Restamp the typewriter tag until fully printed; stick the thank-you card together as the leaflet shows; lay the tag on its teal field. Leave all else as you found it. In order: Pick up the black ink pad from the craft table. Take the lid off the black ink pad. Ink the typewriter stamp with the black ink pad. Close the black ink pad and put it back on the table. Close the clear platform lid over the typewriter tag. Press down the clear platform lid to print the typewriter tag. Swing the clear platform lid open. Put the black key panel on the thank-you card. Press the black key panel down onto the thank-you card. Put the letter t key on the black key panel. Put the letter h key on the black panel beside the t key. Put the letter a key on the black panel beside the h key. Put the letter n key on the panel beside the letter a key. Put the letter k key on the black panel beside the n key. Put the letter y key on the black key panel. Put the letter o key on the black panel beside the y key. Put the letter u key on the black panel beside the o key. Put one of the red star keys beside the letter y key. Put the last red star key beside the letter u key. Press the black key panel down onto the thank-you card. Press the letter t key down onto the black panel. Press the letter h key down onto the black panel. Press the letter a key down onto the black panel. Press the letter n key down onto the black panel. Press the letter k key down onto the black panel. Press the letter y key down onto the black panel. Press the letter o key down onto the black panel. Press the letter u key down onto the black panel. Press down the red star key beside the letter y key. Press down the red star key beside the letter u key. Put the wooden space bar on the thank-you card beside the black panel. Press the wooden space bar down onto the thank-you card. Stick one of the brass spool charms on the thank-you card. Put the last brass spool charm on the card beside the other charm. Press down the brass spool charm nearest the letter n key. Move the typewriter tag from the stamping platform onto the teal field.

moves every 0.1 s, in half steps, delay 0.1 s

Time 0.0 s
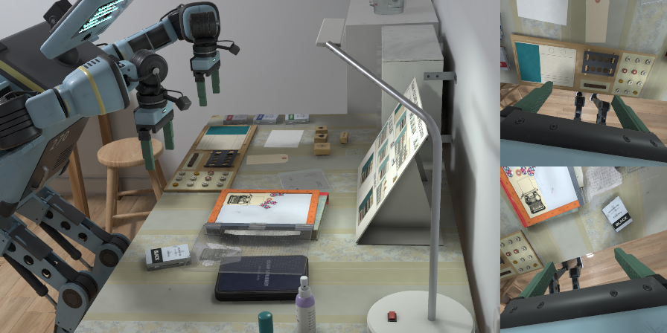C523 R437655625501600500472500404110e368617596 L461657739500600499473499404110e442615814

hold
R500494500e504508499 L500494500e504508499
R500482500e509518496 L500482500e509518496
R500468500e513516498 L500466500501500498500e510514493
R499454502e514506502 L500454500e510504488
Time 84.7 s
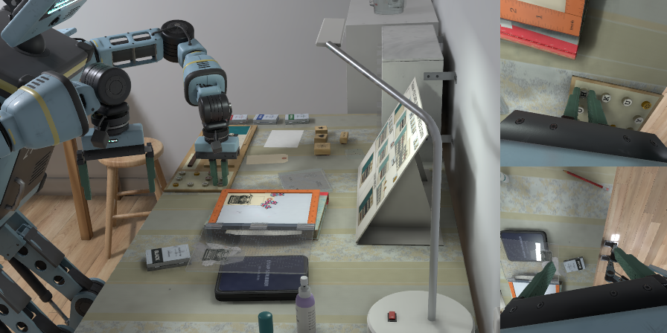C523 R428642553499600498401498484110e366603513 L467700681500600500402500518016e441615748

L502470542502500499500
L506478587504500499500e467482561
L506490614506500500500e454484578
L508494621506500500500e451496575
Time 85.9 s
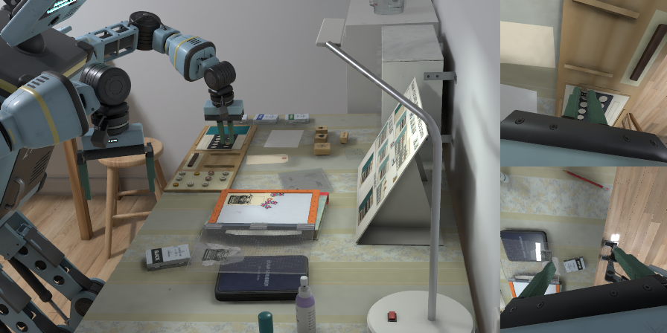C523 R428642553499600498401498484110e366603513 L472694749502599512402500518015e412613783

L508508600507500498500e464518523
L505514568e478514512
L503514534
hold
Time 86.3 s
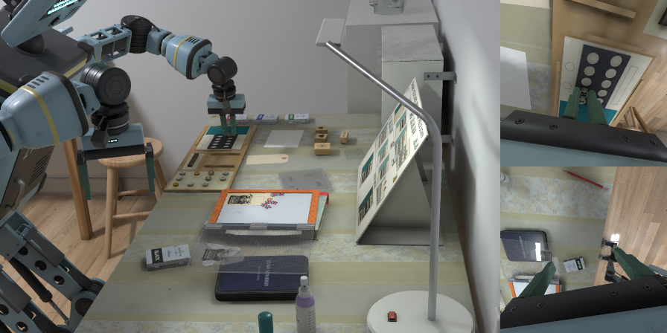C523 R428642554499600498401499484110e366604513 L473697768503599515402500518015e404617788

L499502502
L500500500
hold
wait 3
L500504500
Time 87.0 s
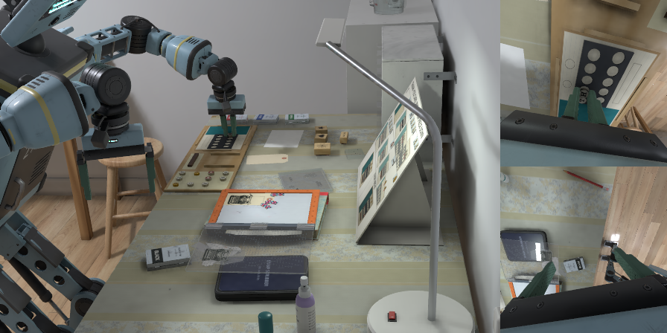C523 R428642553499600498401498484110e366603513 L473697769503599515402500518015e404617789

L499508502
L499508502
L500506500
hold
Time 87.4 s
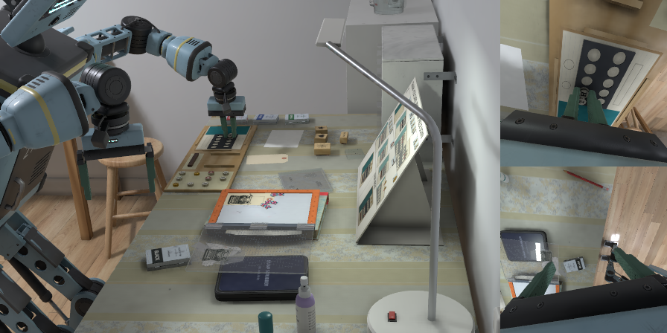C523 R428642553499600498401498484110e366603513 L473699769503599515402500518015e404617789

L499502498
L501502498491498502500
L500502500482498503500
L500502500480500505500
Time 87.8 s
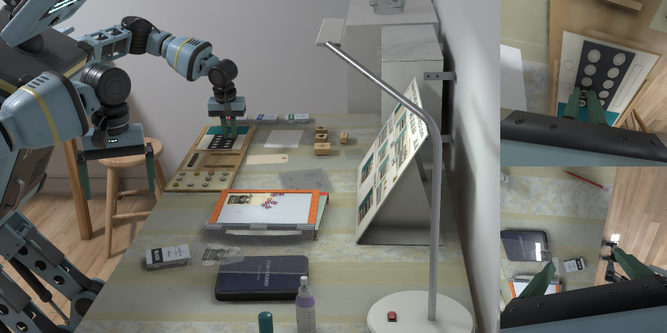C523 R428642553499600498401498484110e366603513 L473699769502599511402500517015e404617789

L500502500482500503500
L500502500489500501500
L500500500
hold
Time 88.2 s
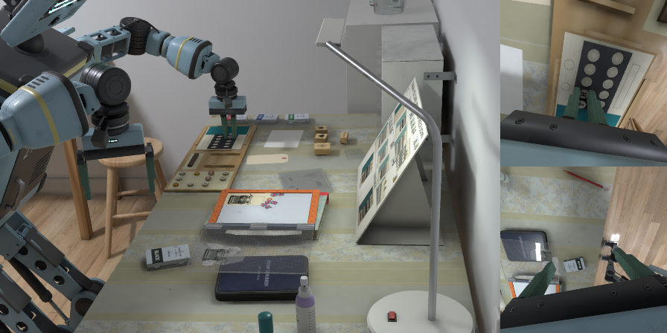C523 R428642553499600498401498484110e366603513 L473700769500600500402500518015e403618789

hold
L500500500500500500514
hold
hold
hold
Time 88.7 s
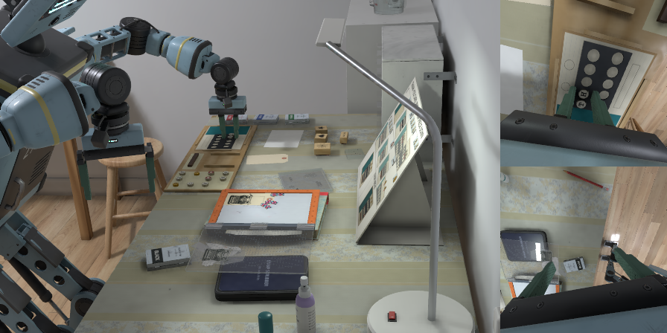C523 R428642553499600498401498484110e366603513 L473699769500600500402500518029e403618789

L500496500
L500492500
L497484495
L492474485
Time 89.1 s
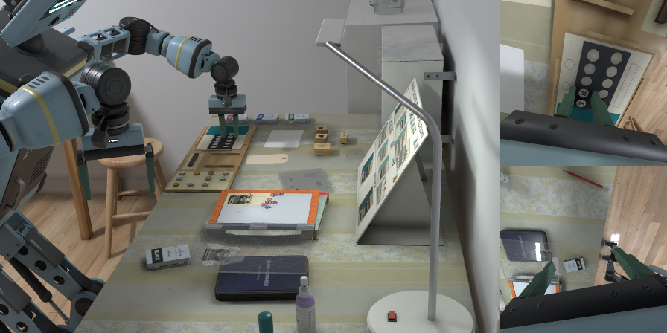C523 R428642553499600498401498484110e366603513 L473698769500600500402500518029e403618789

L478474460
L462482424
L450490400
L445496394e507496498
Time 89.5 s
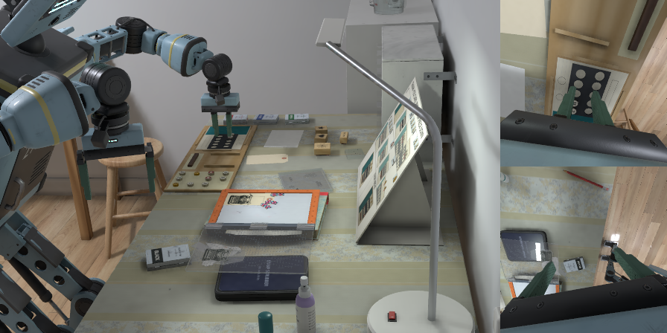C523 R428642553499600498401498484110e366603513 L467693756501600501402500518029e400618791

L443500396e517492492
L445500396e527494485
L445500394e537494480
L447500397e548492470
